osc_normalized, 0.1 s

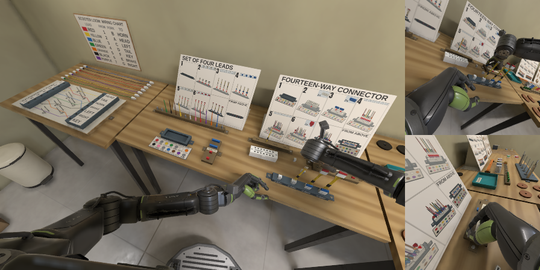R 537 -461 839, 54 -16 -83, -28 -96 0, 0, tips 16 37 124, 16 56 125, 6 44 65, -10 42 58, -21 41 53. L 350 -192 856, -16 -91 -37, -99 17 0, 7, tips 15 -31 124, 15 -63 125, 7 -43 74, -10 -41 65, -21 -39 60. Base. Head 6 49. Camera 101 6 1427, 66 7 -75, 10 -99 0

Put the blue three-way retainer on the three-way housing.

[0.000, 0.000, 0.000, 0.000, 0.000, 0.000, 1.00, 0.000, 0.000, 0.000, 0.000, 0.000, 0.000, 0.000, 0.003, 0.008, 0.000, 0.000, 0.000, 0.000, 0.000, 0.000, 0.000, 0.000, 0.000, 0.000, 0.000, 0.000, 0.86, 0.000, 0.000, 0.000, 0.000, 0.000, 0.000, 0.000, 0.000, 0.000, 0.000, 0.000, 0.000, 0.000, 0.000, 0.000, 0.000, 0.000, 0.000, 0.000, 0.000]
